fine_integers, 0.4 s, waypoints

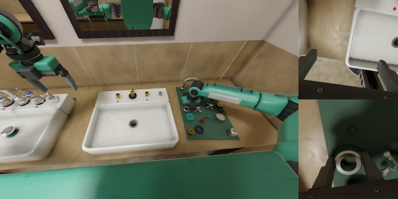R 521 -309 21, 0 -1 -100, 1 -100 1, 48. L 446 332 351, 0 1 -100, 0 -100 -1, 110. Base. Camera 131 -6 630, 63 -5 -77, -8 -100 0
52113,-30913,2110,31359,146,-63,4815,44602,33248,35089,-31366,11,29,11000,0,0,0

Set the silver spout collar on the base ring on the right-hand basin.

52070,-30886,3147,31355,139,11,3825,44595,33228,35068,-31367,12,26,11000,-9,14,0
